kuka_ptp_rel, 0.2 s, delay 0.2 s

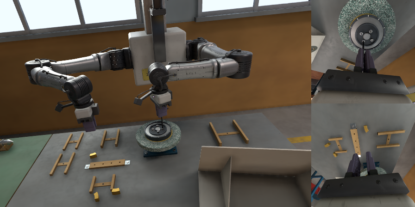R joints 105 67 -103 116 96 -89 -42, 450 -350 180, 0 0 -100, -100 0 0, 19. L joints 94 10 -88 101 94 -92 -163, 437 -58 185, 0 1 -100, -96 -27 0, 5. Torso joints 280. Base. Camera 1127 -141 627, -87 8 -49, 14 99 -9

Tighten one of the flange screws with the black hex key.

R: PTP_REL {A1 0.01, A2 0.02, A3 0.01, A4 0.08, A5 0.03, A6 -0.01, A7 0.06}
L: PTP_REL {A1 0.67, A2 0.04, A3 -0.58, A4 0.09, A5 0.71, A6 0.61, A7 23.64}
L: GRIP(0.0)
